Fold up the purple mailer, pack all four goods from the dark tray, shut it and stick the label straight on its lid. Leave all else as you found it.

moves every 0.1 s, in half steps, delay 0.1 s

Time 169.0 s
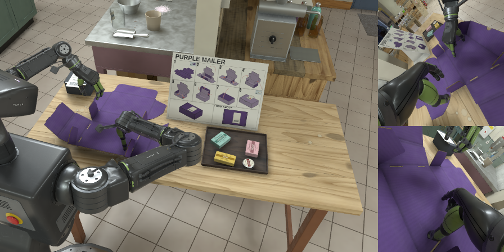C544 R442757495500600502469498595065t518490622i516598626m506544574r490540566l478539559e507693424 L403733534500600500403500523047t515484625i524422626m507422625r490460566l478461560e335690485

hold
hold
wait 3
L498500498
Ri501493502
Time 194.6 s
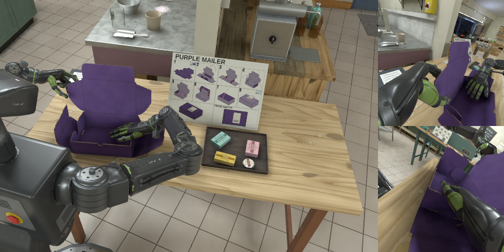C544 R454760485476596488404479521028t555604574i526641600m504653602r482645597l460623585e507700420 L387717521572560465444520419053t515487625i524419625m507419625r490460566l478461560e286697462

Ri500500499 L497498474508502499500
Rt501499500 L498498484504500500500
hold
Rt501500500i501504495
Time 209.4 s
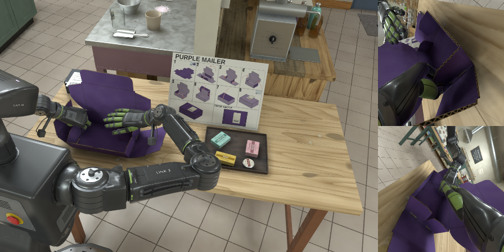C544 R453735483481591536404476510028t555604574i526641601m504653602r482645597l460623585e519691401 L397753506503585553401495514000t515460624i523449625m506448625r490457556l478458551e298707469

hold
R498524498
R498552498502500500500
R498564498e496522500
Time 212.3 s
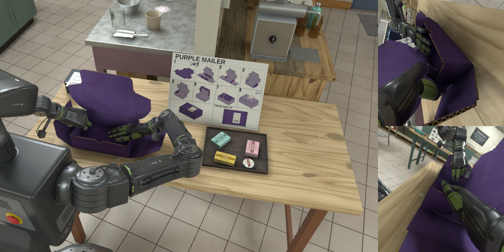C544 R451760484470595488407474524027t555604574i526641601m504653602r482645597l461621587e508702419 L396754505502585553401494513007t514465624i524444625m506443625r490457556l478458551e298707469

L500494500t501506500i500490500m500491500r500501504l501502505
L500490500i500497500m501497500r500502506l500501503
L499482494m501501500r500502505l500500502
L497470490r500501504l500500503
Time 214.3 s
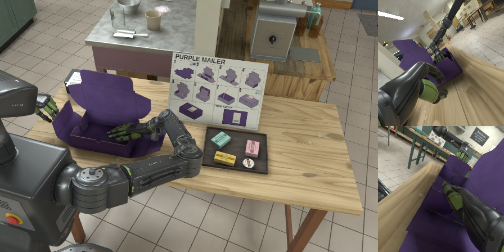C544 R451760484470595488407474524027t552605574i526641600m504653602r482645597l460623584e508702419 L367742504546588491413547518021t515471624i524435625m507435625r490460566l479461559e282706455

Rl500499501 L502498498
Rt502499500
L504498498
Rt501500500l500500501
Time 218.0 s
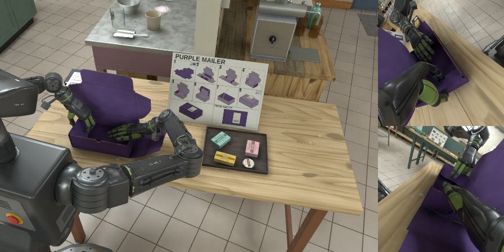C544 R451760484470595488407474524026t549606575i526641600m504653602r482645597l460621587e508702419 L397747498484599503403483520034t515477624i524429625m506427625r490460564l479461557e312696479

Ri500500499 L494504501503500510500
Rt502499500l500501499 Lt500497499i500505499m500505499
Rt503499500 L496500500
Ri501504495 Ll500500499
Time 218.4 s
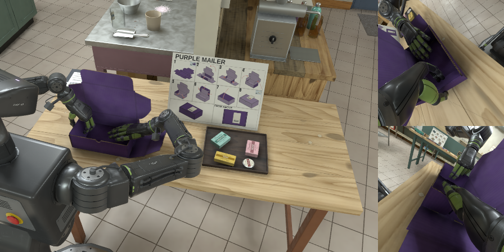C544 R451760484470595488407474524026t551605575i526639602m504653602r482645597l460622585e508702419 L396748498478597505405477519030t515474624i524430625m506428625r490460564l479461557e313695479

Rt501499500 Lt500499500i499504500
Rt501499500 Lt500499500i499504500m500504500
Lr500500499
R498498498500500500500t501500500 L498498500t500498500i500505499m500504499
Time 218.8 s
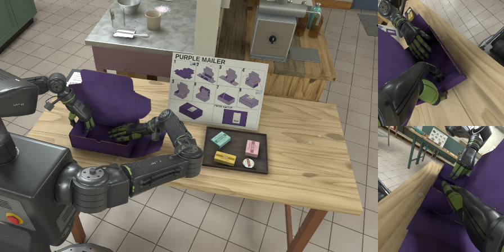C544 R451760484470595488407474524027t553604574i526640601m504653602r482645597l460623585e508702419 L396748498478597505405477519027t516472623i523431625m506430625r490460563l479461557e313695479

Rt501500500 Lm500504499
L500498498t500497499
Lt500494499i500504500m500503500
R500500498 Lt500493499m500503500
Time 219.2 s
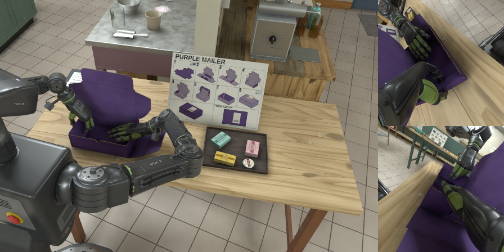C544 R451760484470595489407473524027t554604575i527641601m504653602r482645597l460623585e508702419 L396748498478597505404477519025t515473623i524434625m506433625r490460563l479461557e313695479

L498498498500500498500t501492498i499504499m500504499r500499499l500499499
Rt501500500 L498496498497500494500t501490498i499506499m500506499r500499498l500499498
Rl500500501 L496498498t501489497i499507498m500506498r500500497
Rt501500500 L496500498500500500500t501493499i500504499m500504499r499500497l500499498
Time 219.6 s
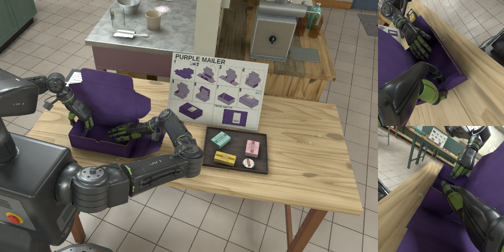C544 R451760484470595489407473524028t555604575i527641601m504653602r482645597l460623585e508702419 L396748498481598504404480519022t516471623i523436625m507434625r491459561l479460555e312696479

L498502498503500506500t500496499i500503499m500503499l500499498
Lt500498500i500502500m500502500r500499498l500499498
Rt501500500l500500499 Lt500499500i500501500m500501500r500499499
Lt501500500r500499501l501501501
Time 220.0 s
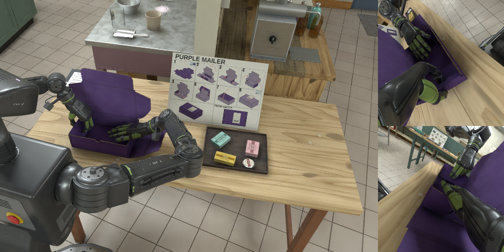C544 R451760484470595489407473524028t556604574i527641601m504653602r482645597l460622586e508702419 L396748498478598505404478519022t515472624i524436625m507434625r490458558l478459553e313695479

Lr500500502l501501502
Rt497501500 L494502499t501493498i499503499m500502499r500501503l501501503
L492502501498500496500t501488497i499505499m500504499
L490502501497500492500t501493498i500503499m500502499
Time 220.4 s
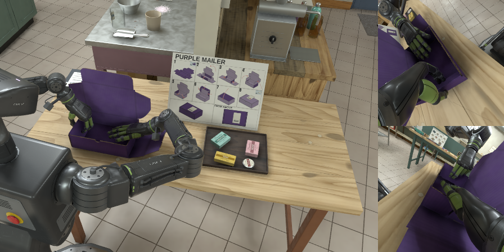C544 R451760484470595489407473524028t555604574i527641601m504653602r482645597l461621588e508702419 L396748498480598504404479519021t516471623i523436625m507434625r490459561l479460555e312696479

Rt501500500l499503496 L488502501499500490500t500493498m499504499
L488502499499500492500i499505499
Rl499503495 Lt500493499i499507499m499506499
Rt501500500l499503495 L496502500t501492498i499507498m500506498
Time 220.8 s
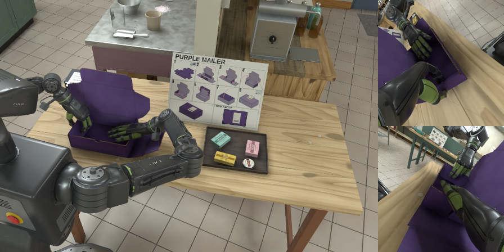C544 R451759484470595488407473524028t556604574i527641601m504653602r482645597l460622587e508702419 L394748498485599504403485520020t515469623i523435626m506434625r490459561l479460556e309697477

Rl499503495 Lt501491498i499508498m500507498
Rl499503495 Lt501488497i499509497m500508497
Rt498501500l499503495 Lt501487497i499509498r500500499l500500499
Rt499500500l500503494 Lt501486496m500508497
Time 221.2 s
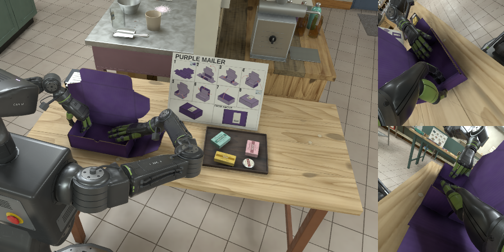C544 R451759484470595488407473524028t556604574i527641601m504653602r482645597l460623585e508702419 L394748498485599504403485520018t516469623i524436625m506435625r490459561l479460556e309697477

Rl500503494 Lt501485496i499510498m500509497
Rl500503494 Lt502484495i498511497m500510497r500499499
Rl499504493 Lt502483494i498512496m499511496
Rl499503493 L494502501t502481494i498513496m499511496
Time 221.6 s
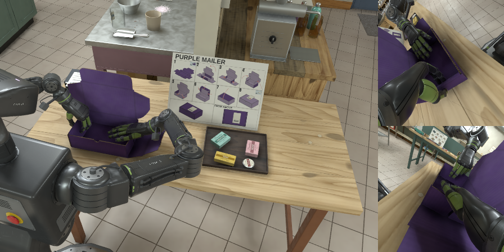C544 R451760484470595489407473524028t555604574i527641601m504653602r482645597l460625583e508702419 L394748498485599504403485520017t516468623i523437626m507436625r490459560l479460555e309697477

Rl499503493 Lt502480493m499512496l500500499
Rl499503493 L492502501
Rl499503492 L492502501t502479492i498514495m500513495r500500499
Rt499501500l499503493 Lt502478492
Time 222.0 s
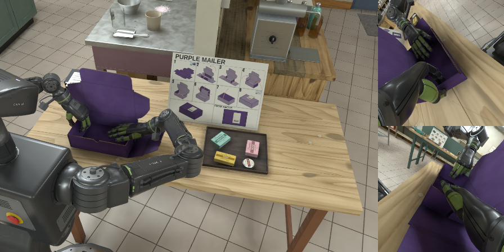C544 R451760484470595488407473524028t556604574i527641600m504653602r482645597l459628579e508702419 L394748499485599504403485520015t516467623i524438626m506437626r490458560l478460554e308697477

Rl499502494 Li498515495m499514494
Rl499501495 Lt502477491l500499499
Rl500501496 Lt503476490i498516494m499515493r500499499
Rt501499500l500501496 Lt503475489
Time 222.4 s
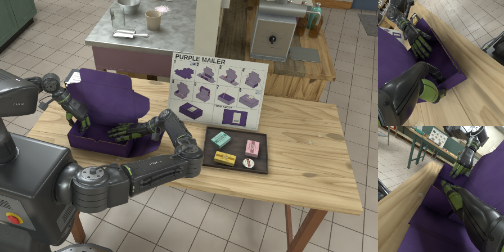C544 R451760484470595489407473524027t555604574i527641600m504653602r482645597l459629577e508702419 L394748499485599504403485520014t516466623i524438626m506437626r490458559l478459553e308697477

Rl500501496 L494502501
Rt501500500l500501497 L492502501t503473488i497517493m499516492
Rt499500500l500500497 L490502499
Rt499500500 Lt503472488i496518493m499517492r499500499l501500499
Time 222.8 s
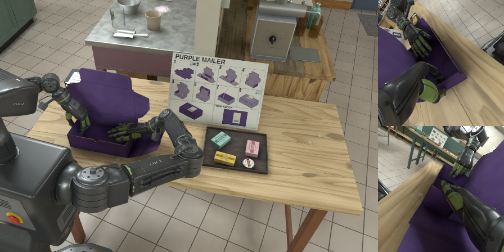C544 R451760484470595488407473524028t556604574i527641600m504653602r482645597l459629576e508702419 L393749499485599504403485519012t516465623i525438625m507437625r490458558l478459553e308697477

Rl500500497 L494500501
Rt499500501l500498502 Lt504471486i496519492m499517491
Rt500500501l500497504
Rl500497505 Lt504470485i497520492m498518491r500499499
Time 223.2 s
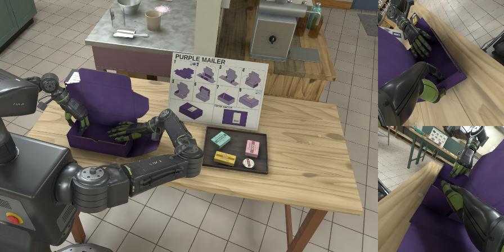C544 R451759484470595488407473524028t555604574i527641600m504653602r482645597l459627577e508702419 L393749499485599504403485520011t516464623i523439625m507438625r490458558l479459552e307697477

Rl501498504 Lt502479491i498513495m498512494r500500499
Rt501500500l501498504 L502502498t501495499i500503499m500503499r500501500
Rl501498504 L506502497t501502500i500498500m501498500r500500501
L508500497t501503500i500496500m501496500
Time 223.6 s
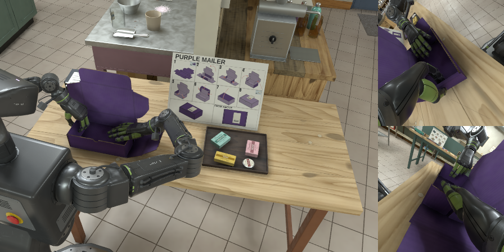C544 R451759484470595488407473524028t556604575i527641600m504653602r482645597l460624582e508702419 L393749499485599504403485519014t516467623i523438625m507438625r490458557l479459552e308697477

Rt501500500l500499502 L508500497t500505500i500494500m500493500r500500501l500500501
Rt501500500l500499502 L506500497t500505500i501494500m500494500r500500502l500502503
Rt500500499 Lt499505501i501495500m499495500l500502505
Rt499501500l500499502 Lt499504501m499499500r500502504
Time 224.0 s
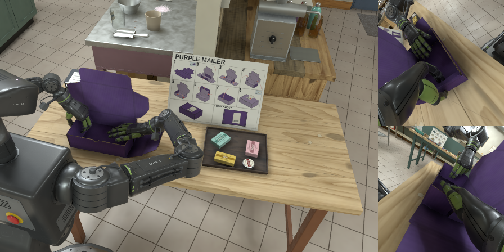C544 R451759484470595488407473524028t557604574i527641600m504653602r482645597l460623584e508702419 L394749499485599503403484520029t516474624i524431625m507430625r490458560l478461555e309697477

Lr500502504l500500503
Lt500498500r500502505l501500503
Rt500500501 Lt501492499i500503500m500503500r500500503l501500501
L496500498t501491498i500504499m500503499r500499499l501500499
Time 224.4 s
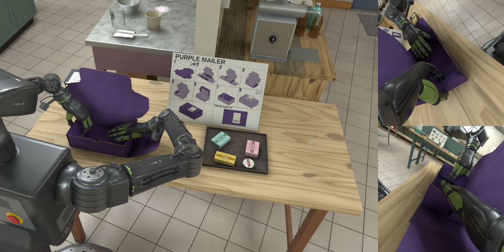C544 R451759484470595488407473524028t557604574i527641600m504653602r482645597l460623585e508702419 L394749499485599504403484520030t515474624i524430625m506430625r490460565l479461559e309697477

hold
Rt498500500 Lt500493499i499504500m500504499r500500497l500500498
Rt499500500 Lt500494499i499504500m500504499r500500497l501500498
R500502496t499500500 Ll501499498
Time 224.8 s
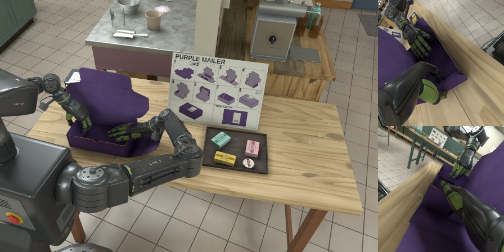C544 R451759485470595488407473524028t555604574i527641600m504653602r482645597l460623585e508701419 L394749499485599504403484520023t515471624i523433625m506433624r490460562l479461556e308697477

Rt499501500 Lt500496499m500502500r500500497l501499498
Rt501500500 Lt501489497i500505498m500504499r500499498l500499498
Rt499501500 Lt501488497i500506498m500504499r500499499
Lt502487497m500505499r500499500l500499500
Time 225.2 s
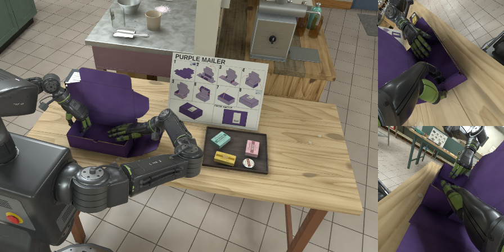C544 R451759484470595488407473524028t556604574i527641600m504653602r482645597l460623585e508702419 L394749499485599504403484520018t515468623i523435624m506435624r490459559l479460554e308697477

Rt499500500 Lt501487496i499505499m500505498r500500501l500500501
Rt498500501 Lt501486496i499506499m500506498
Rt500500501 Lt501485496i499507499m500507498
L500498498t502484495
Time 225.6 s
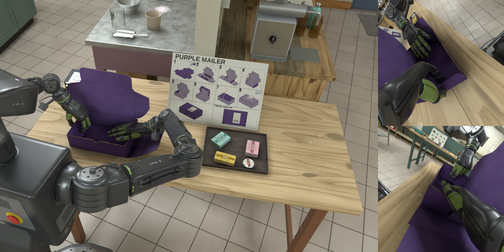C544 R451759484470595488407473524028t555604575i527641600m504653602r482645597l460623585e508702419 L393749499485599503403484519016t515467623i523437625m506436624r490459560l478460555e308697477

Ri500500499 L498498498t502482494i499508498m499507498
L498498500t502481493i499509497m499509497
L496498500t502480493i499510497m499510496r500500499
Ri500504495 Lt502480493l500500499
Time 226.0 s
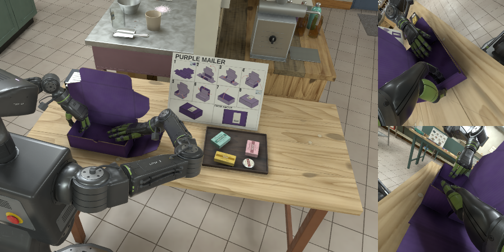C544 R451759484470595488407473524027t555604575i526639603m504653602r482645597l460623585e508702419 L393749499485599503403485520014t515465623i523437625m506437625r490459560l478460555e308697477

Lt502479492i499511496m500511495r500499499
Lt503478492i498512496m500512495
hold
Rl501500500 Lt503476490i498513495m499513494
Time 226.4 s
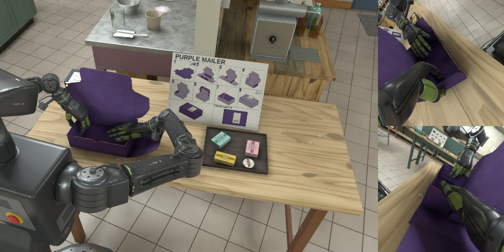C544 R451759484470595488407473524028t555604575i526640601m504653602r482645597l460623585e508702419 L393749499485599503403485519013t515464623i523437625m507437625r490458559l478460554e308697477

L498498498t503475489i498514495m499514494r500500499
Rt501500499 L496498498
L494498499t503474488i498515495m499516493l501499499
L494498501
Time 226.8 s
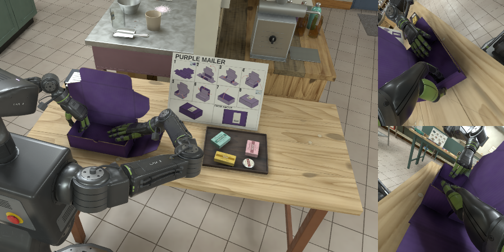C544 R451759484470595488407473524027t556604574i526640601m504653602r482645597l461623585e508702419 L392749499485599504403485519012t515464623i523437625m507437625r490458558l478460553e307697477

Rl499500500 L494498501t503473487i498517494m499517492r499499499
L496500498
Rt500500501 Lt504472486i497518493m499518491l500500499
hold
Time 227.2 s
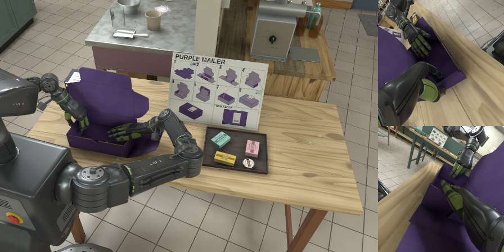C544 R451759484470595488407473524028t556604574i526640601m504653602r482645597l460623585e508701419 L392749499485599504403485519011t515463623i524438625m507437625r490457558l479459553e307697476

Lt504470485i497518493m498519491r500500499
Rt500500501 L500498498t502484494i499509497m498510496
Rt499500501 L504498498t500501500i501500500m499500500r500500501l500500501
Rt499500500 L508498497t500502500i501498500m501497500r500500501
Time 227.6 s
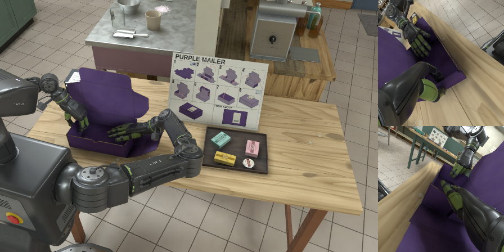C544 R451759484470595488406473524028t557603575i526640601m504653602r482645597l460623585e508701419 L392749499485599503403485519012t515464623i523438625m506437625r490457557l478459552e307697477

Rt498501500 L510498497t500503500i500496500m501495500
Rl500500499 L508500497t500506500i500494500m500493500r500501502l500500501
Lt500506500i500493500m499494500r500502503l500500502
L502498498t500506500i500494500m499497500r500501503l501503503
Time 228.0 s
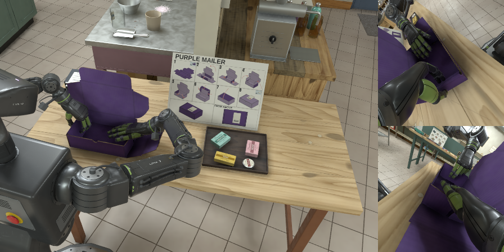C544 R451759484470595488407473524028t556604574i526641601m504653602r482645597l460623585e508701419 L394749499485599503403484520028t515473624i524431625m507430625r490459560l478459554e308697477

Rt500499500 Lt500504500l501502503
Rl500501499 Lt500499500r500501505l501501505
Rt500499500 Lt501492499i500504500m500503500r500501504l500500503
Rt502499500l500501499 Lt501491499r500500502l500500501
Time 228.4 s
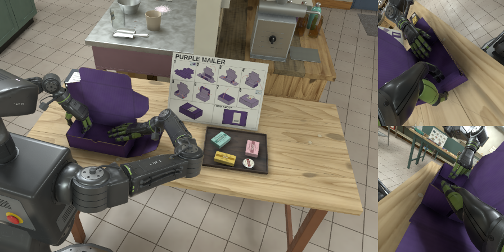C544 R451759484470595488407473524028t555603574i526641601m504653602r482645597l460623584e508701419 L394749499485599503403484520031t515474624i524428625m506429625r490460565l479461559e309697477

Rt504499500 Lr500500499
Lt500493499i499503500m500503499l501500498
Lt500492498i499504499m500504498r500500498
Rt498500500 Lt500491498m500504499
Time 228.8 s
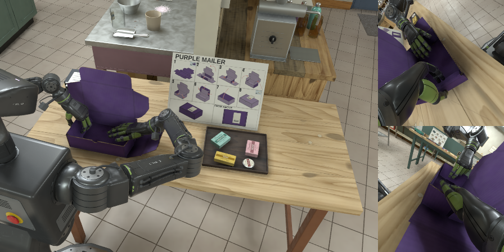C544 R451759484470595488407473524029t559602574i526641601m504653602r482645597l460624583e508701419 L394749499485599504403484520025t515471624i523432625m507432624r490460563l479461557e308697477

Rt497501501l500500501 Lt500490498i500504499m500504499l500499499
Lt501489497i500504499r500499499
Rt494502501l500499502 Lt501488497i500504499m499504499l500499499
Rt496501500l500498502 L500498498t501487496i500504499m499504499r500499499
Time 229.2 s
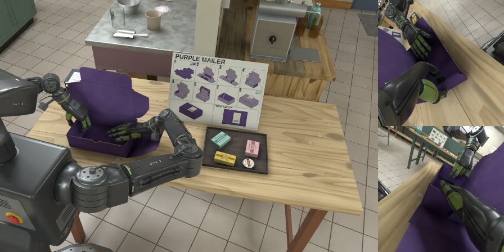C544 R451759484470595488407473524028t556603575i526641601m504653602r482645597l460624584e508701419 L393749499485599504403484519018t516468623i523434624m506434624r490459562l479460556e308697477

Rt497501500l500499501 L498498498t501488497i499505499m499505499r500500499
Rl500499501 L496498500t501487496i499506499m500505498l500500499
Rt499501500l500499501 Lt501487496m500507498r500500499
Rt500500499 Lt501486495i499508498m500508497
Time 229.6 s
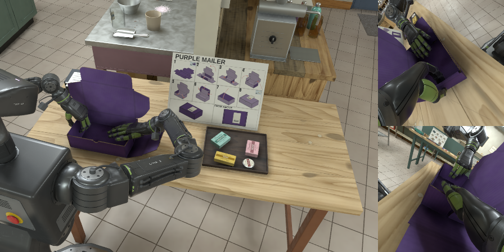C544 R451759484470595488407473524027t554604575i526641601m504653602r482645597l460622586e508701419 L393749499485599503403485520015t516465623i523435625m506435624r490459561l478460555e308697477

Rt501500500 Lt501485495r500499499
Rt497501500 Lt501484495i499509498m500509497l501500499
Rt494502500l500501499 Lt501483494r500500499
Rt497501500 L498498498t501482493i499510497m500510496r500500499
